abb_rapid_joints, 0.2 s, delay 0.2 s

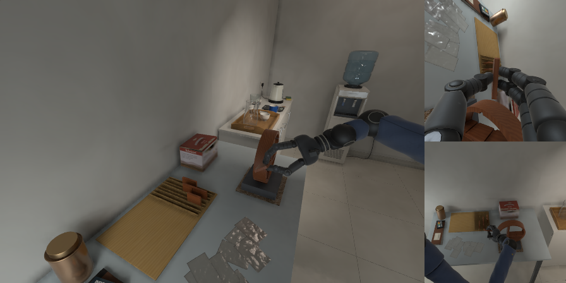R joints -37 22 66 109 -64 2 60, 366 -769 265, 88 7 -47, 46 -36 81, 4, tips 0 -14 176, 15 14 177, -15 13 178. Torso joints 913. Base. Camera 509 -146 657, 11 -89 -45, -99 -12 0
MoveAbsJ [-37.2,21.9,65.8,109.0,-64.2,1.9,59.7], vmax, fine, tool0;
g_MoveTo 4.3;
Set_thumb [0.0,-13.6,176.2];
Set_index [15.2,13.7,177.3];
Set_middle [-15.2,12.6,178.1];
Set_torso [913.2];
Set_base [0.0,0.0,0.0];

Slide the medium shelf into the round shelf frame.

MoveAbsJ [-41.7,16.1,70.6,104.5,-63.7,13.7,44.4], vmax, fine, tool0;
g_MoveTo 0.0;
Set_thumb [0.0,2.7,168.7];
Set_index [15.2,1.8,172.8];
Set_middle [-15.2,-2.1,172.2];
Set_torso [912.4];
